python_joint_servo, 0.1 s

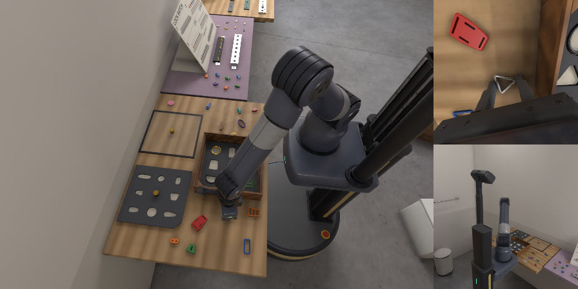R joints -43 51 94 0 34 31, 376 293 14, 0 0 -100, 21 -98 0, 41. Torso joints 525. Base. Camera 382 596 871, 6 -56 -83, -99 -12 1
arm.servo_j([-0.748, 0.892, 1.649, -0.001, 0.602, 0.536])
arm.gripper.move(0.041)
torso.move(0.525)
base.move(0.000, 0.000, 0.000)

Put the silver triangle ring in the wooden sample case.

arm.servo_j([-0.748, 0.893, 1.649, -0.001, 0.600, 0.537])
arm.gripper.move(0.034)
